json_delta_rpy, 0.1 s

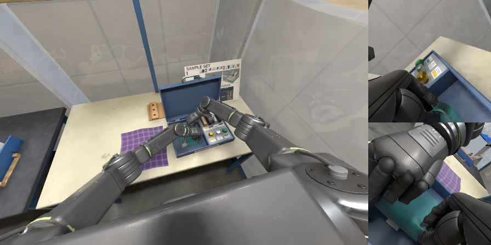R 541 -178 859, 0 0 -100, -6 100 0, 0, tips 13 29 105, 19 42 105, 6 39 106, -8 36 47, -18 35 43. L 445 -196 858, 1 -21 -98, -6 98 -21, 0, tips 11 -27 104, 21 -38 104, 5 -40 106, -8 -36 47, -18 -35 43. Base. Head -15 55. Camera 125 -20 1542, 55 -14 -82, -25 -97 0

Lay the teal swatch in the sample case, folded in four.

{"right": {"rotation": {"roll": -0.1, "pitch": 0.1, "yaw": 0.0}}, "left": {"position": {"x": -0.4, "y": -0.2, "z": -0.3}}}
